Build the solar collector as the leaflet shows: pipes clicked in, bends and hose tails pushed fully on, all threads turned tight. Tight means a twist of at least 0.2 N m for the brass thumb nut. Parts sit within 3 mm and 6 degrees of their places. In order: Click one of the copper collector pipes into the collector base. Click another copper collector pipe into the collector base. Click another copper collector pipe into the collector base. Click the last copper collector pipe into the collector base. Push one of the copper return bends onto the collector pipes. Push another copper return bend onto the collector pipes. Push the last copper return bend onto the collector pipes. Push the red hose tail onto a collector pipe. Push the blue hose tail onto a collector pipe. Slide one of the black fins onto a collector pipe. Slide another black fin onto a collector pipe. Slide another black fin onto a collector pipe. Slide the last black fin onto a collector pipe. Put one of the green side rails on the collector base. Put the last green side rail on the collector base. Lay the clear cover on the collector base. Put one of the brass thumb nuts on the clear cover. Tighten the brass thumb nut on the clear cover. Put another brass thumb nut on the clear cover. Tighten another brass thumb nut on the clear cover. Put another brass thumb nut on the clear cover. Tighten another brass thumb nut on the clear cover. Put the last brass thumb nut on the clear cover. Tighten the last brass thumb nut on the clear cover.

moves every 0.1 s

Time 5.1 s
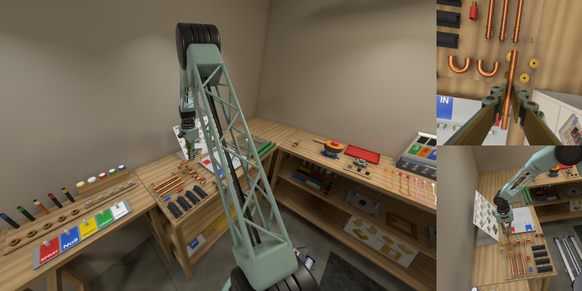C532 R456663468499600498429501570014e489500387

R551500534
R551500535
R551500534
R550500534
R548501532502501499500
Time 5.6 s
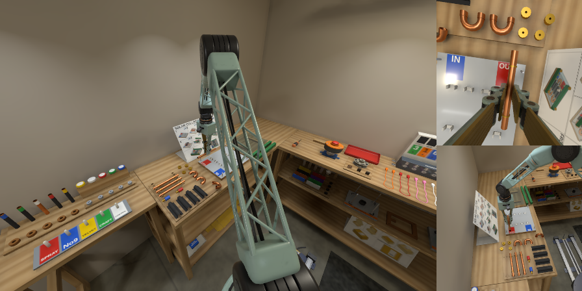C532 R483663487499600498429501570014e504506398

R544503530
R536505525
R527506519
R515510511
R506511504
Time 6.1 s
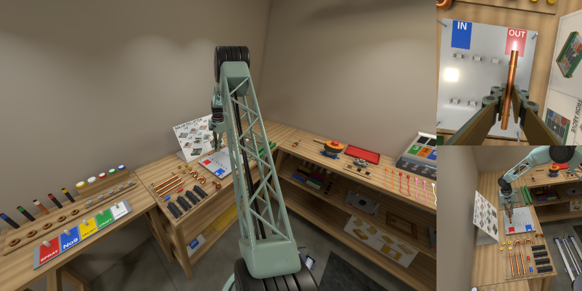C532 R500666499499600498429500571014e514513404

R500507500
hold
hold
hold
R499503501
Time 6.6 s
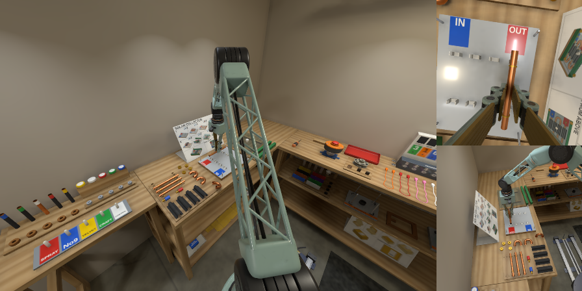C532 R500668499500600500429500571014e514513405

R498506501
R498510501
R499513500
R500514500
R501513500
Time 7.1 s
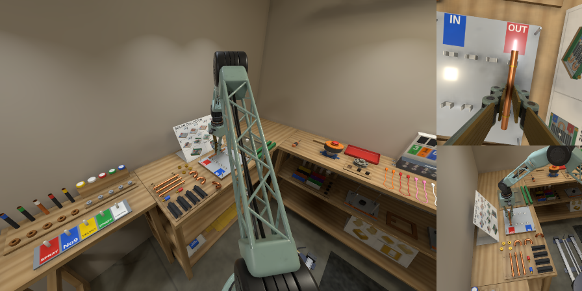C532 R499674499500600499429501571014e513517407

R501510500
R500510500
R499510500
R500510500
R500510500
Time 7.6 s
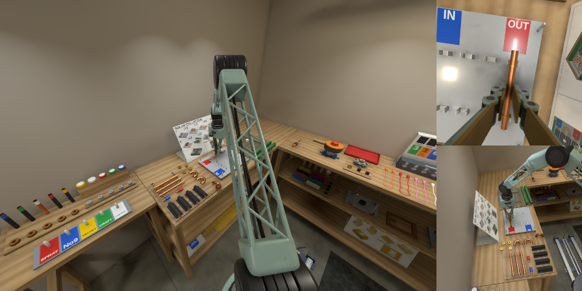C532 R499678499500600500429500571014e513519409

R500514500
R500516500
hold
R500512500
R500507500
R500503500
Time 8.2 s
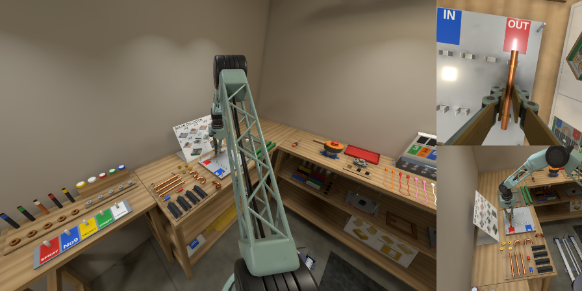C532 R499678499500600500429500571014e513519409

R500500500500500500513
R500499500
R500499500
hold
hold
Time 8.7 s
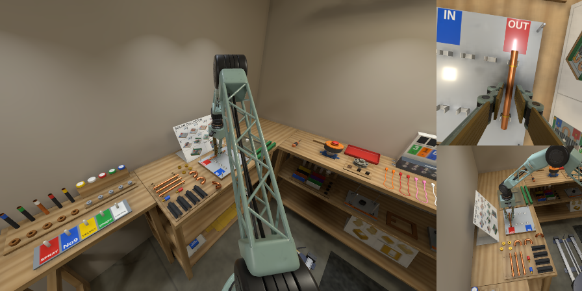C532 R499678499500600500429500571027e513519408

hold
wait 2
R500490500
R498479498
R489469491
R478467482
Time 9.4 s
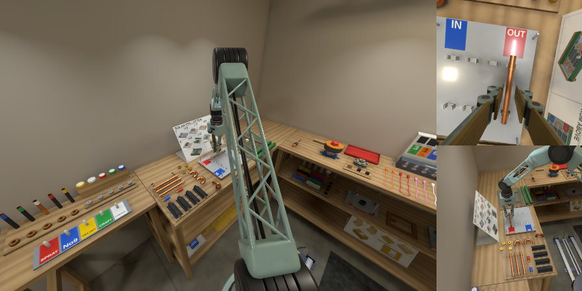C532 R496668496500600500429500571027e512514405

R464475471
R455486463
R450497459
R449499457
R448500457
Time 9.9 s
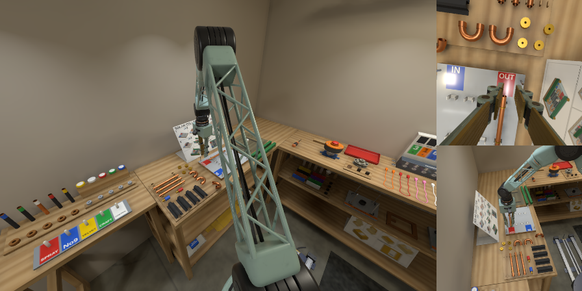C532 R472663476500600501429500571027e499501392

R449501458
R450500459
R449500458498499501500
R448500458
R449500458
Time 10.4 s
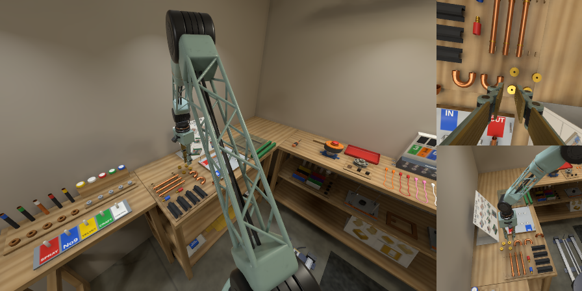C532 R446663453501600501429500570027e483494379

R450501458
R450501459
R451501460
R454503462
R462509470
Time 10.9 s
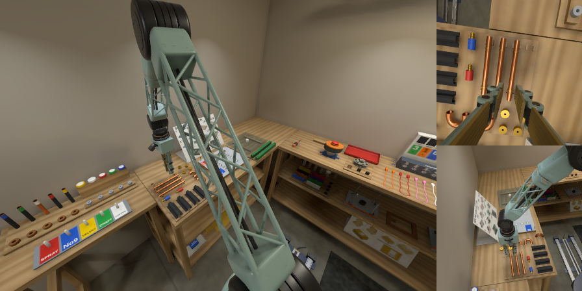C532 R421664431501600501429500570027e468491367

R472514479
R486516489
R496514496
R501509500
hold
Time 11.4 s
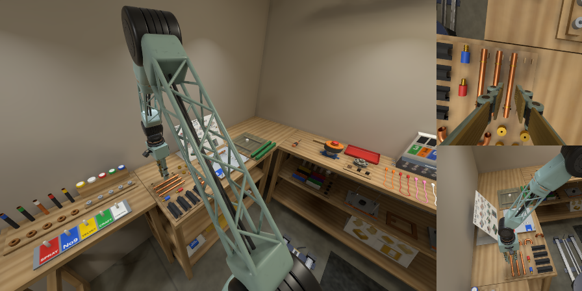C532 R416670427500600500429501570027e461495367

hold
hold
R499508501
R499516502
R499523502
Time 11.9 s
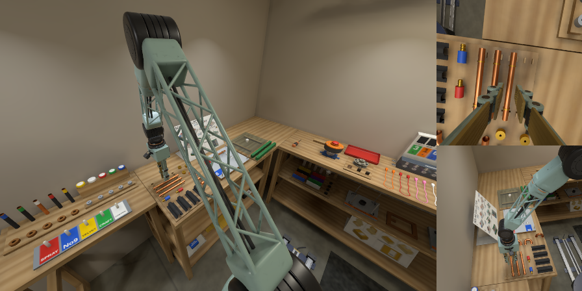C532 R415675427500600499429501570027e461497369

R500523501
R500518500
R500512500501500500473
R500505499
hold
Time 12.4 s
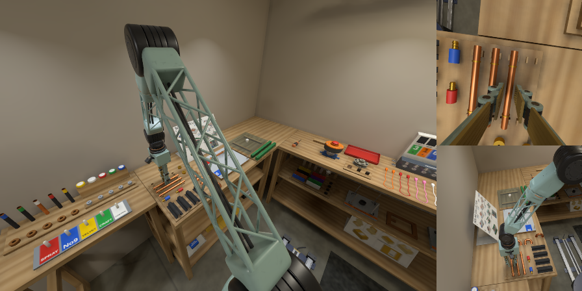C532 R415682427500600500429500570019e458502372

R500501500
hold
hold
hold
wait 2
R500491500
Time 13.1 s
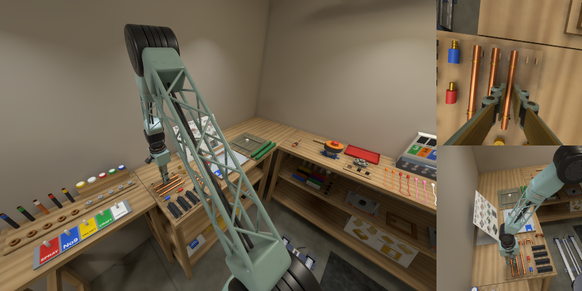C532 R415682427500600500429500570014e458502372

R501481501
R505467503
R511460507
R526464516499500500500
R540475526
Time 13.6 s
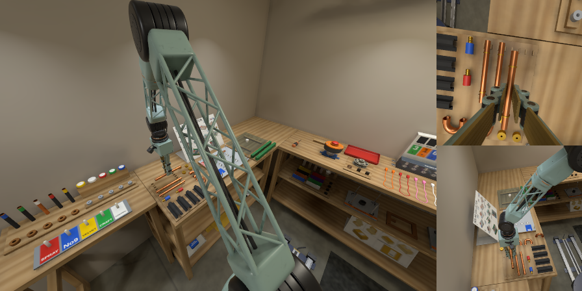C532 R423665433500600501429499570014e466492368

R549489533
R552496533
R552500534
R552501534
R551500533
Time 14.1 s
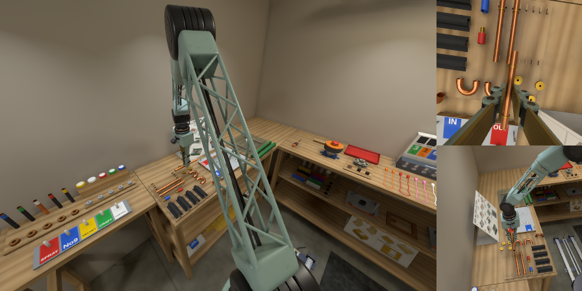C532 R450663451499600499429500570014e483492377

R551501533
R551500534
R551500534
R552500533
R552500533
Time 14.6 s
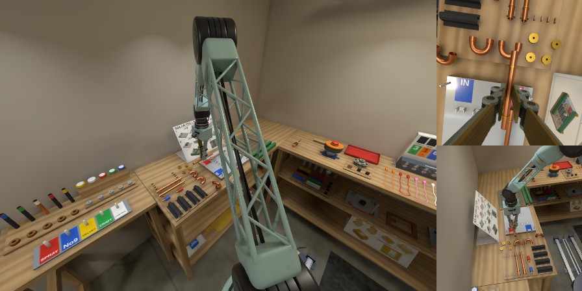C532 R477663469499600499429500570014e499496387

R551500534
R550501533
R549502532
R545503529
R537504524
